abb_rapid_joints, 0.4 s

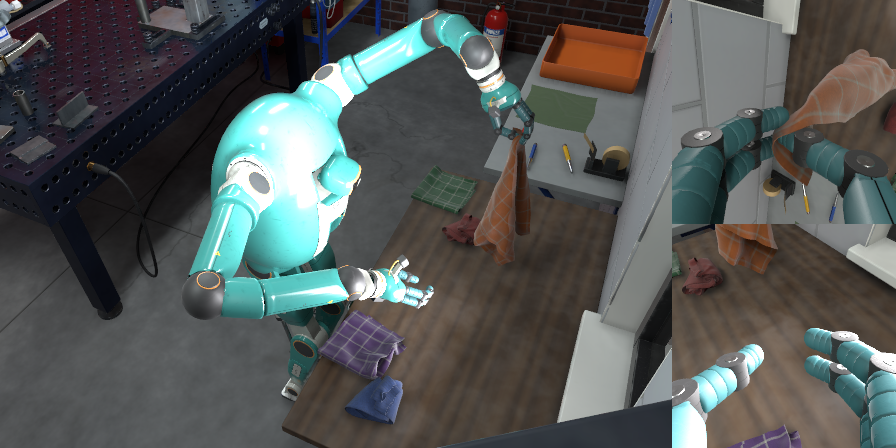R joints 55 92 -60 126 100 -19 73, 440 -192 996, 47 67 -57, 82 -57 1, 30, tips 0 -24 146, 12 23 147, -12 23 147. L joints 118 57 -75 89 88 -85 61, 567 128 1246, 56 -2 -83, -83 -3 -56, 0, tips 0 3 142, 12 -5 145, -12 -5 144. Torso joints 486. Base. Camera 674 -1058 2078, -33 63 -70, 91 42 -4
T_ROB_R: MoveAbsJ [54.6,92.1,-60.2,126.4,99.9,-19.3,73.2], vmax, fine, tool0;
T_ROB_R: g_MoveTo 30.2;
T_ROB_R: Set_thumb [0.0,-24.3,145.7];
T_ROB_R: Set_index [11.5,23.0,146.9];
T_ROB_R: Set_middle [-11.5,23.1,146.6];
T_ROB_L: MoveAbsJ [118.4,57.0,-75.0,89.3,87.9,-85.2,61.0], vmax, fine, tool0;
T_ROB_L: g_MoveTo 0.0;
T_ROB_L: Set_thumb [0.0,2.8,142.3];
T_ROB_L: Set_index [11.5,-4.5,144.7];
T_ROB_L: Set_middle [-11.5,-5.2,144.4];
Set_torso [485.6];
Set_base [0.0,0.0,0.0];

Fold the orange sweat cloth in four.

T_ROB_R: g_MoveTo 30.3;
T_ROB_R: Set_thumb [0.0,-24.4,145.7];
T_ROB_R: Set_index [11.5,22.3,146.8];
T_ROB_R: Set_middle [-11.5,23.3,146.5];
T_ROB_L: Set_thumb [0.0,-13.6,132.3];
T_ROB_L: Set_index [11.5,8.1,138.4];
T_ROB_L: Set_middle [-11.5,8.5,137.9];
Set_base [0.0,0.1,0.0];
